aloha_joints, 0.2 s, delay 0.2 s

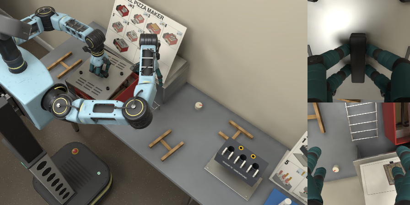R joints 116 64 -105 104 103 -96 -37, 459 -302 1151, 0 0 -100, 23 97 0, 110, tips 18 -63 131, 19 63 131, -19 63 131, -19 -63 131. L joints 82 8 -82 97 84 -98 -85, 379 -56 1061, -3 0 -100, 99 12 -3, 15, tips 19 14 130, 19 -16 131, -19 -16 131, -19 15 131. Torso joints 790. Base. Camera -169 -866 2237, 41 35 -84, 66 -76 1
[1.431, 0.138, -1.427, 1.697, 1.473, -1.713, -1.483, 0.13, 0.019, 0.014, 0.130, 0.019, -0.016, 0.131, -0.019, -0.016, 0.131, -0.019, 0.015, 0.131, 2.029, 1.117, -1.827, 1.820, 1.794, -1.672, -0.653, 0.98, 0.018, -0.063, 0.131, 0.019, 0.063, 0.131, -0.019, 0.063, 0.131, -0.019, -0.063, 0.131, 0.790, 0.000, 0.000, 0.000]

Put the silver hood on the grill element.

[1.399, 0.067, -1.472, 1.602, 1.416, -1.654, -1.618, 0.00, 0.019, -0.017, 0.110, 0.019, 0.030, 0.093, -0.019, 0.031, 0.093, -0.019, -0.030, 0.093, 2.029, 1.116, -1.827, 1.822, 1.795, -1.672, -0.651, 0.98, 0.018, -0.063, 0.131, 0.019, 0.063, 0.131, -0.019, 0.063, 0.132, -0.019, -0.063, 0.131, 0.790, 0.000, 0.000, 0.000]
